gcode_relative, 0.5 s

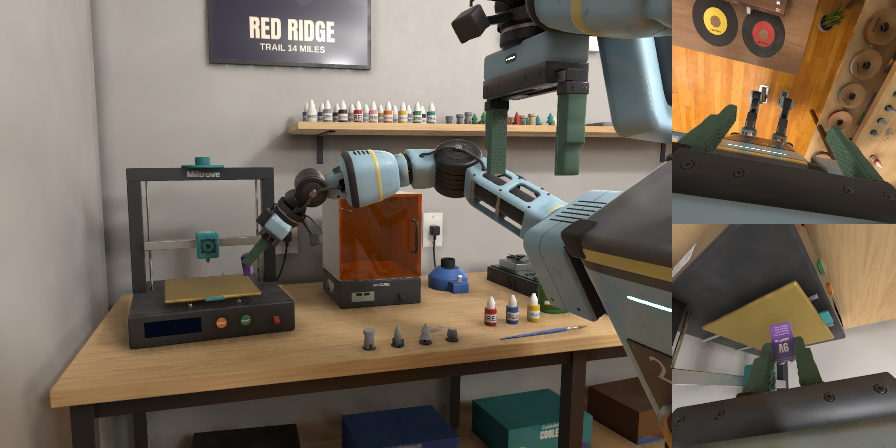R 616 -657 161, 61 -28 -75, 28 95 -13, 25. L 364 -34 360, 0 0 -100, 0 -100 0, 110. Camera 685 427 357, -23 -97 -11, -97 24 -1

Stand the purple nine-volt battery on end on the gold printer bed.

T1 G91 G1 X37.2 Y3.2 Z-20.6 A4.5 B-7.4 C-6.5 S1.0
